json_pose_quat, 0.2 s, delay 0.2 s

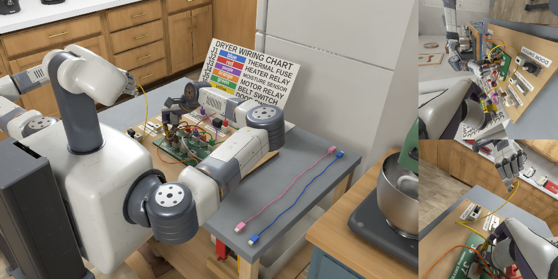R 480 180 60, -18 8 -98, 20 98 4, 3, tips 15 34 124, 16 58 126, 6 45 63, -10 43 56, -22 42 51. L 504 368 155, 76 -10 -64, 14 99 0, 4, tips 16 -34 124, 16 -61 126, 7 -45 65, -10 -43 58, -21 -41 53. Base. Camera -304 -610 789, 65 50 -57, 60 -80 -2
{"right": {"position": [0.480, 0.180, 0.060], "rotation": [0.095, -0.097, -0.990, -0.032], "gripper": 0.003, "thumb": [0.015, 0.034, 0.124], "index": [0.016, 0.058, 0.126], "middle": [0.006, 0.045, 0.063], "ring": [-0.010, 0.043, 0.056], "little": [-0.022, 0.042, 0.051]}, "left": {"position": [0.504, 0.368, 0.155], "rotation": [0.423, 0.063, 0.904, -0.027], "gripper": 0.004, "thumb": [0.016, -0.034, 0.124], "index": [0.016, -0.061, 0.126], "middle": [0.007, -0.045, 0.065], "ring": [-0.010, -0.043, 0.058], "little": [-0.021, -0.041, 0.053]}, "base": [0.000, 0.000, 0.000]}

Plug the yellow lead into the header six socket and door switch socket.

{"right": {"position": [0.480, 0.179, 0.045], "rotation": [0.095, -0.087, -0.991, -0.042], "gripper": 0.000, "thumb": [0.019, 0.067, 0.108], "index": [0.023, 0.024, 0.108], "middle": [0.006, 0.044, 0.063]}, "left": {"position": [0.505, 0.369, 0.154], "rotation": [0.422, 0.062, 0.904, -0.027], "gripper": 0.000, "thumb": [0.016, -0.038, 0.123], "index": [0.017, -0.055, 0.124], "middle": [0.007, -0.045, 0.064], "little": [-0.021, -0.041, 0.052]}}
